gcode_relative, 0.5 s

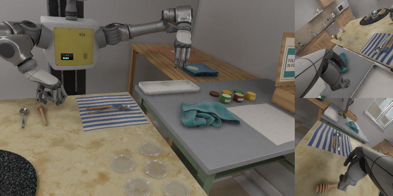R 612 -198 814, 1 0 -100, 50 86 0, 17, tips 16 27 123, 18 75 124, 6 47 80, -11 43 71. L 639 344 964, 0 -1 -100, -90 44 -1, 39, tips 14 -23 134, 25 -78 136, 6 -78 135, -11 -80 131. Base. Camera 1417 -284 1245, -76 48 -44, 48 87 13

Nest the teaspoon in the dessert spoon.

T1 G91 G1 X-12.2 Y-84.8 Z-2.2 A0.3 B-0.2 C23.3 S17.3
T2 G91 G1 X0.2 Y-0.7 Z0.2 A0.0 B0.0 C0.0 S39.2
